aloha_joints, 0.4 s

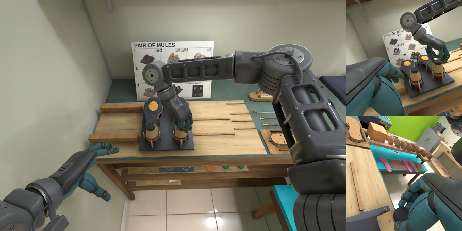R joints 107 53 -118 89 123 -109 -143, 446 -347 1019, -3 -1 -100, -100 5 3, 28, tips 15 26 124, 24 68 126, 6 69 125, -10 40 66. L joints 36 7 -28 120 50 -93 20, 437 -51 1107, -14 -39 -91, -70 69 -18, 96, tips 15 12 123, 21 -106 124, 4 -106 125, -13 -107 122. Torso joints 361. Head -46 50. Camera 213 -56 1521, 44 -46 -77, -72 -69 0
[0.629, 0.124, -0.493, 2.098, 0.872, -1.624, 0.342, 1.00, 0.015, 0.012, 0.123, 0.021, -0.106, 0.124, 0.004, -0.106, 0.125, -0.013, -0.107, 0.122, 1.874, 0.932, -2.053, 1.557, 2.142, -1.902, -2.503, 0.29, 0.015, 0.026, 0.124, 0.024, 0.068, 0.126, 0.006, 0.069, 0.125, -0.010, 0.040, 0.066, 0.361, -0.810, 0.877]

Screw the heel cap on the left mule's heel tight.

[0.627, 0.125, -0.494, 2.098, 0.871, -1.623, 0.342, 1.00, 0.015, 0.012, 0.123, 0.021, -0.106, 0.124, 0.004, -0.106, 0.125, -0.013, -0.107, 0.122, 1.879, 0.985, -2.060, 1.542, 2.236, -1.818, -2.314, 0.11, 0.017, 0.043, 0.120, 0.023, 0.056, 0.123, 0.006, 0.058, 0.122, -0.010, 0.040, 0.060, 0.362, -0.808, 0.878]
